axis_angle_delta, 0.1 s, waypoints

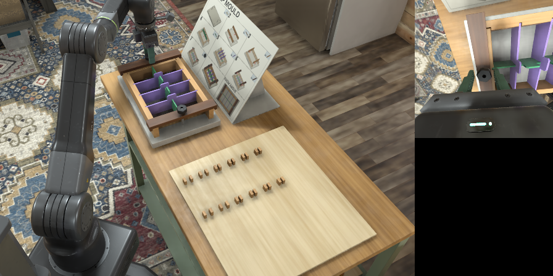R 755 56 104, 0 0 -100, -77 -64 0, 45. Base. Camera -395 -523 1084, 63 20 -75, 30 -96 -1

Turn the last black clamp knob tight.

position: -0.1 0.0 0.0; rotation: -0.02 -0.01 1.00 15.2; gripper: 0.7
base: 0.0 -0.1 0.0
